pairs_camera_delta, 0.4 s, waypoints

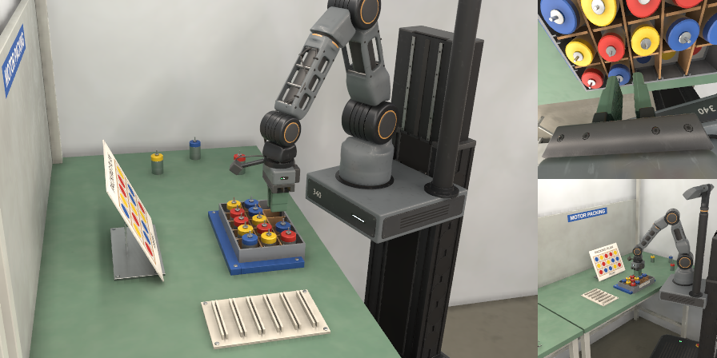R 20 59 1535, -3 92 39, -25 -39 89, 18. Base. Camera 770, 3 -92 -40

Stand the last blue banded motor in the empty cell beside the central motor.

position x=-61 y=-62 z=+112 rotation rx=+0.1 ry=+0.0 rz=-0.1 | base forward=+0 left=+0 turn_left=+0.0
